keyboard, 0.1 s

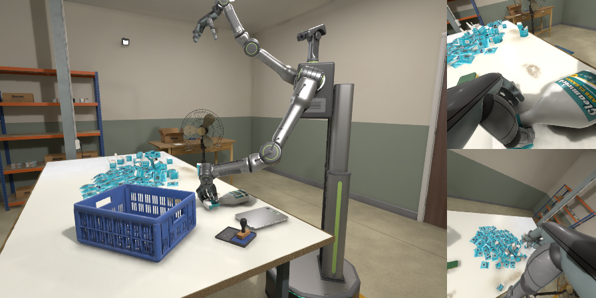R -115 -424 1669, 0 100 0, -97 0 25, 114, tips 18 -13 147, 25 124 148, 5 125 149, -15 125 145, -33 123 122. L -54 522 1340, 35 93 14, 50 -5 -87, 62, tips 18 -16 148, 25 -96 149, 5 -96 149, -15 -96 144, -33 -99 130. Camera 1310, 0 17 99, 100 0 0

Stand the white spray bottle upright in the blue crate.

L> x7 thumb 0 -3 0 index 0 3 0 middle 0 4 0 ring 0 3 0 little 0 4 0
